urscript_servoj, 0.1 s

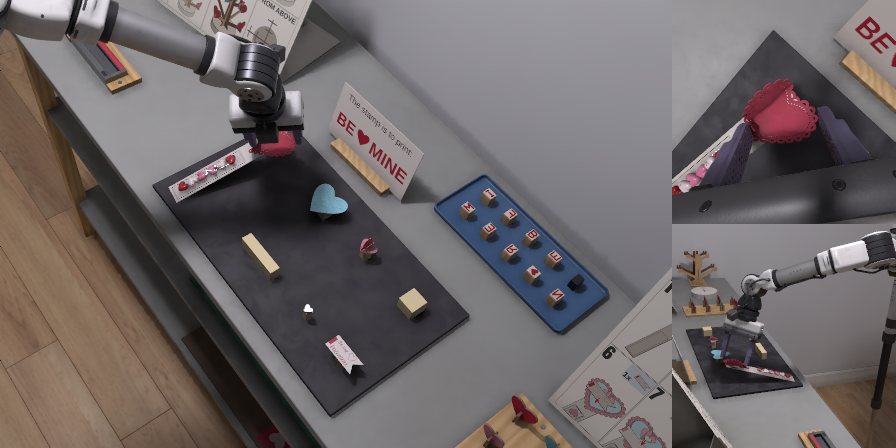R joints -42 109 116 89 89 58 -98, 868 56 86, 30 13 -94, 75 -65 15, 66. Torso joints 630. Base. Camera 330 -573 1040, 43 37 -82, 74 -66 9
servoj([-0.7333, 1.9016, 2.0234, 1.5595, 1.5513, 1.0125, -1.7171])
rq_move(102)
set_torso([0.630])
set_base([0.000, 0.000, 0.0000])

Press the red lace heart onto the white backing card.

servoj([-0.7309, 1.9022, 2.0178, 1.6336, 1.6927, 0.9713, -1.7289])
rq_move(92)
